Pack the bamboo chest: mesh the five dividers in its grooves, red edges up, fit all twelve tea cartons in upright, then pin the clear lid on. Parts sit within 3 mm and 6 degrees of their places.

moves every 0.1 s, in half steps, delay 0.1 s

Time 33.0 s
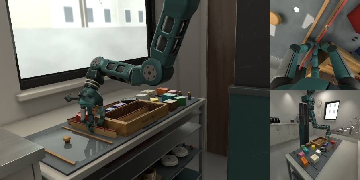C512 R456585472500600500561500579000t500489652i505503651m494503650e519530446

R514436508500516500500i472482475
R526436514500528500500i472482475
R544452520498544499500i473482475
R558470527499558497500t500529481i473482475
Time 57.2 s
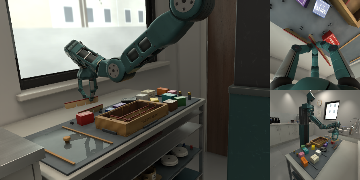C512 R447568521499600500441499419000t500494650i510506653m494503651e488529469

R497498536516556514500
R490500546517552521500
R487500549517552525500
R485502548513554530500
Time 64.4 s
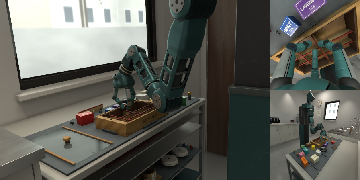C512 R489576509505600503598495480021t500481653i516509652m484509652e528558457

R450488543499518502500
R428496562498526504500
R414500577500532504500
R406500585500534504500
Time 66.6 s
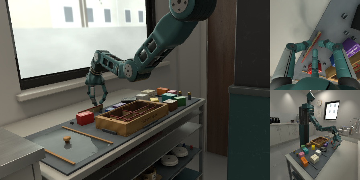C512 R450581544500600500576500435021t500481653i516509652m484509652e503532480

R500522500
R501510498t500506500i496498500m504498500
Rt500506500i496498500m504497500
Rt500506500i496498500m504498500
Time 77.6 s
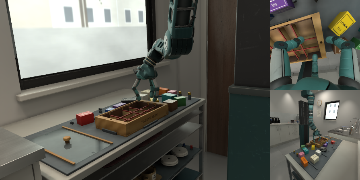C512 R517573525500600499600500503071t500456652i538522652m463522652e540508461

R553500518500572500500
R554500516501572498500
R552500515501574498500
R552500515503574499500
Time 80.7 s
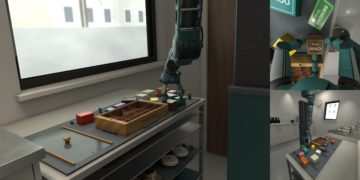C512 R543582534500600500535500406057t500463652i533519652m468518652e545512452

R500494500t500510497m510494497
R500486500
R498466499
R494448495498496499500
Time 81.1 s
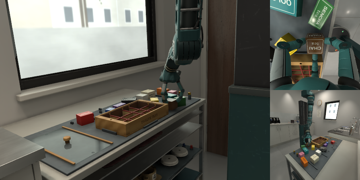C512 R543580534500600500535500406055t500464652i532518652m470517651e545512452

R478436486498486499500
R457436474500472500500
R430452457500456500500
R409472443500444500500
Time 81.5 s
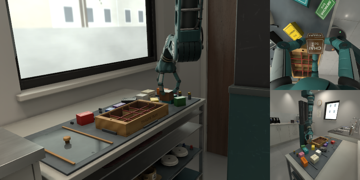C512 R536566530500600501548500412055t500464652i532518652m470517651e544513449

R396488435500436500500i489492496m509494497
R390496432497432501500i489492496
R388500431497430501500i489492496
R389500434499428502500i489492496
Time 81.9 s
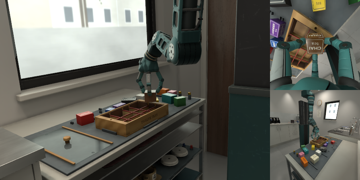C512 R514564516501600500582500443055t500464652i532518652m470517651e541514442

R388502431499428502500i489491496
R388500431499430502500i489491496
R388500431497432501500i489491496
R394502434497434501500i489491496
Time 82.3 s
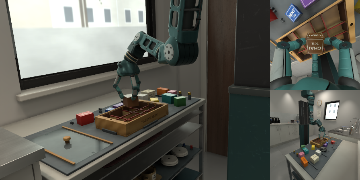C512 R491564501501600501600499492055t500464652i532518652m470517651e538514440

R407504444499442502500i489491496
R426508455499454502500i489491496
R453514472499470502500i489491496
R478516486499486502500i490491496
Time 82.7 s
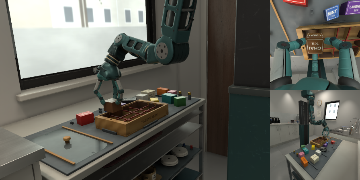C512 R473565490501600501595499530055t500464652i532518652m470517651e531513443

R493510497499496502500i490490496
Ri490490496
R500500500499500502500i490490497m508494498
Ri490490497m508494498
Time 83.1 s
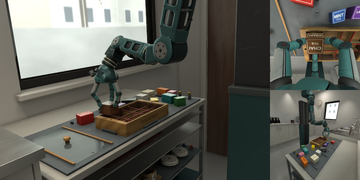C512 R472567489500600501594500534055t500464652i532518652m470517651e530513444

Ri490490496m508494497
Ri490490496m509494497
Ri490490496m508494497
Ri490490496m508494497
Ri490489496m508494497
Rt500510497i490489496m508494497
Ri490489496m508494498
R503502499501500503500i490489496m508494498
R503504497i490489496m508494498
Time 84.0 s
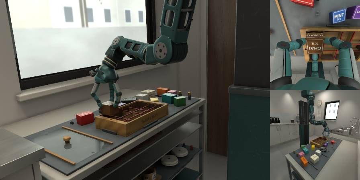C512 R472567489500600500594500534055t500464652i532518652m470517651e530513444

R503508497501500503500i490489496m508494497
R500512500i490489496m508494497
R500514500i490489496m508494497
R500514500i490489496m507494498
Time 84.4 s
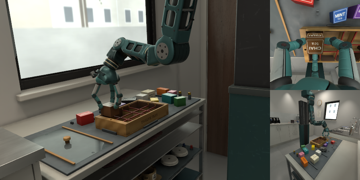C512 R472569489498600501594502534055t500464652i532518652m470517652e531513443

R496512500i490489496m507494498
R494510499t500511497i490489496m507494498
R496510500i490489496m507494498
R500510500i490489496m507494498
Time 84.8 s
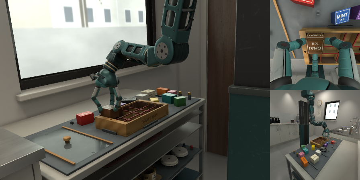C512 R471572489498600501594502534055t500464652i532518652m470517652e531513443

R500508500i490489496m507494498
R500508500i490488496m507494498
Ri490488496m507494498
Ri490488496m507494498
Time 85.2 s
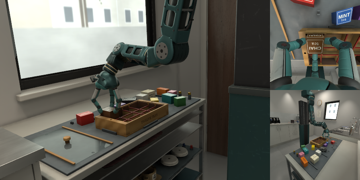C512 R471574489498600501594502534055t500464652i532518652m470517652e531513443

R500500500i490488496m507494498
Ri490488496m507494498
Ri490488496m507494498
R500504500i490488496m507494498
R500510500t500508498i492492498m505496499
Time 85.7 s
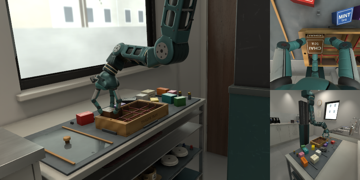C512 R471574489498600501594502534055t500464652i532518652m470517652e531513443

R500512500t500503499i497497499m502498499
R500512500t500499500i501500500m499500500
Rt500499500m499501500
R500502500t500498500i501501500m498501500
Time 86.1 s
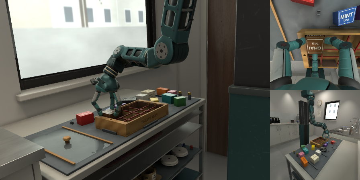C512 R471576489498600501594502534058t500462652i533519652m469518652e531513443

Rt500498500i502501500m498501500
Rt500497500i502501500m497501500
Rt500498500i502501500
Rm497502500
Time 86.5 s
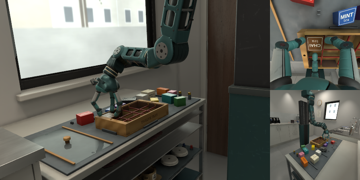C512 R471576489498600501594502534063t500459652i535520652m467519652e531513443

R500494500
R497486503500504500500
R483482508500512500500t500499500
R468484518500522500500
R446490531499536497500t500503500i496498500m505497500
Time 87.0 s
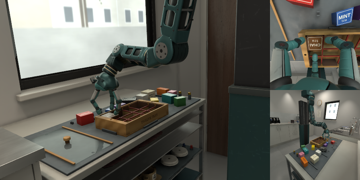C512 R470574489498600501595502530066t500459652i536521652m464521652e530513444

R427498539499550497500t500501500i499500500m500500501
R413500546498560499500t500504500i495497500m505497500
R410500547500562500500t500499500i501501500m498501500
R424498542500552500500
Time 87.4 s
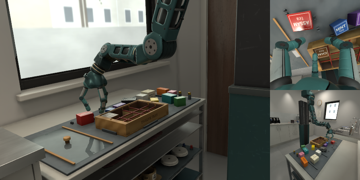C512 R456573497500600500600500496062t500460652i534519652m466519653e520509450

R442498531500540500500
R465498519502526501500
R482500510502514501500
R494500504
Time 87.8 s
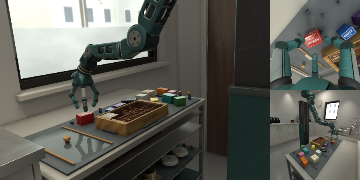C512 R443573504501600499594499466064t500459652i535520652m465520652e509502457

hold
hold
hold
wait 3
R501506498
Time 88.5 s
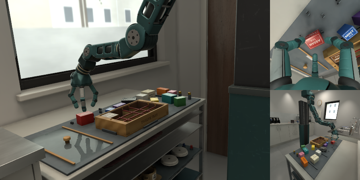C512 R442573505500600500593500464064t500459652i535520652m465520652e508502457

R501514498
R500528500
R500536500
R502532501
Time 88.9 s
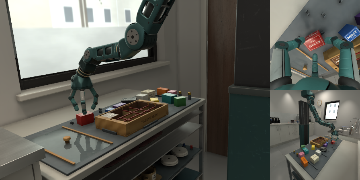C512 R442577504500600500593500464064t500459652i535520652m465520652e507501457

R500520500t500502500i498499500m502499500
R499512502t500504500i496498500m504498500
R500506500
Rt500504500i497498500m504498500
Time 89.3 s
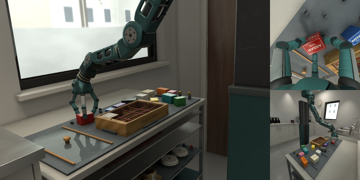C512 R442581505500600500593500464059t500462652i533519652m467519652e506500459

Rt500504500i497498500m504498500
Rt500504500i497498500m504498500
Rt500501500i499499500m502499500
Rt500504499i494496498m507496498
Rt500509497i488493496m512493495
